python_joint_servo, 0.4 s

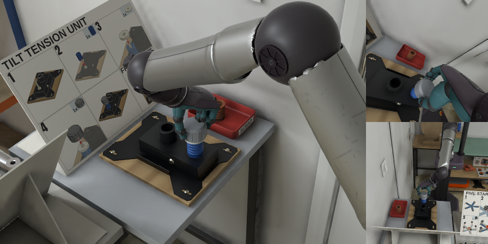R joints 2 43 -3 77 -38 67 112, 604 -144 127, 1 0 -100, -14 -99 -1, 46, tips 15 15 124, 24 76 125, 6 76 125, -10 43 56, -22 42 51. Torso joints 641. Camera 52 450 819, 54 -55 -64, -74 -67 -6
arm.servo_j([0.027, 0.752, -0.049, 1.347, -0.663, 1.177, 1.954])
arm.gripper.move(0.046)
arm.move_thumb(0.015, 0.015, 0.124)
arm.move_index(0.024, 0.076, 0.125)
arm.move_middle(0.006, 0.076, 0.125)
arm.move_ring(-0.010, 0.043, 0.056)
arm.move_little(-0.022, 0.042, 0.051)
torso.move(0.641)

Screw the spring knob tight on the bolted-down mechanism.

arm.servo_j([0.010, 0.828, -0.079, 1.208, -0.570, 1.363, 2.081])
arm.gripper.move(0.031)
arm.move_thumb(0.017, 0.037, 0.120)
arm.move_index(0.023, 0.067, 0.124)
arm.move_middle(0.006, 0.067, 0.122)
arm.move_ring(-0.010, 0.042, 0.056)
